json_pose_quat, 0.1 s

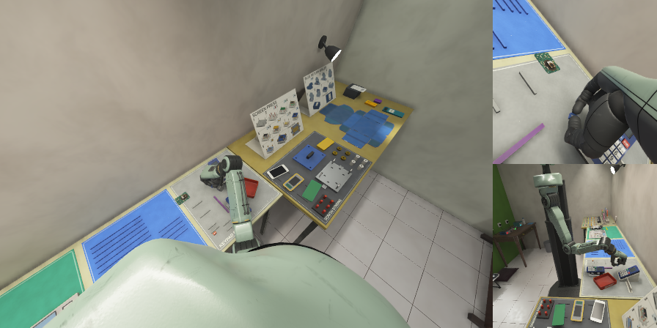R 318 479 46, 0 1 -100, -29 96 1, 0, tips 22 43 129, 25 68 131, 8 55 76, -14 51 67. Base. Head 40 52. Camera 88 49 805, 47 40 -78, 64 -76 0
{"arm": {"position": [0.318, 0.479, 0.046], "rotation": [0.002, -0.148, 0.989, 0.003], "gripper": 0.000, "thumb": [0.022, 0.043, 0.129], "index": [0.025, 0.068, 0.131], "middle": [0.008, 0.055, 0.076], "ring": [-0.014, 0.051, 0.067]}, "base": [0.000, 0.000, 0.000], "head": [0.701, 0.901]}

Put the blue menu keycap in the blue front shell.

{"arm": {"position": [0.324, 0.424, 0.053], "rotation": [-0.001, -0.066, 0.998, 0.001], "thumb": [0.023, 0.048, 0.126], "index": [0.026, 0.063, 0.128], "middle": [0.008, 0.054, 0.077], "ring": [-0.013, 0.051, 0.067]}}
